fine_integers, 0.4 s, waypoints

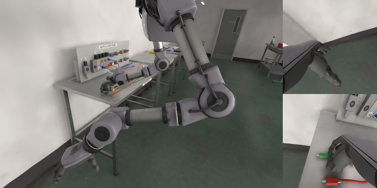R 344 -317 1, 24 26 -94, 65 -76 -4, 0, tips 15 36 107, 21 53 110, 5 43 68, -11 40 60, -27 38 55. L 311 392 64, 0 0 -100, -100 0 0, 96, tips 15 12 123, 26 -105 124, 5 -106 125, -16 -106 122, -40 -102 103. Base. Camera 143 750 542, -8 -89 -45, -100 6 5
34368,-31656,139,-27629,-9994,-4785,0,1485,3606,10731,2139,5298,10953,500,4350,6759,-1142,3991,5983,-2712,3753,5480,31081,39178,6383,-22208,22199,-13,9600,1502,1199,12308,2592,-10543,12444,500,-10619,12530,-1611,-10633,12169,-3972,-10202,10318,0,0,0

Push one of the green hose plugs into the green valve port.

33960,-33811,5291,-29509,-4882,-5561,25,1585,4171,10590,2039,4602,10557,500,4352,6359,-1142,4100,5723,-2715,3864,5218,31074,39161,6385,-22210,22200,-14,9600,1500,1194,12310,2591,-10540,12445,500,-10616,12531,-1611,-10632,12169,-3972,-10201,10319,11,-2,4
